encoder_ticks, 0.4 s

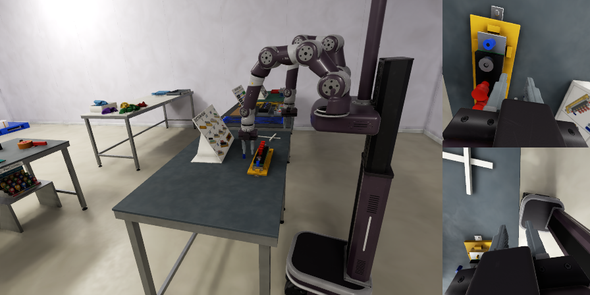R joints 16 15 55 103 0 6 54, 319 -261 122, 0 0 -100, -94 -34 0, 34. L joints -9 39 41 80 0 20 108, 446 130 91, 0 0 -100, 99 16 0, 34. Torso joints 866. Base. Camera 29 1193 569, 45 -82 -36, -89 -46 -7
2225,2224,2677,3224,2053,2113,2660,34,1951,2493,2510,2960,2051,2277,3274,34,866,0,0,2048

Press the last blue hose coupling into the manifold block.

2226,2223,2678,3225,2055,2112,2658,34,1863,2656,2412,2779,2053,2388,3360,34,866,0,0,2048
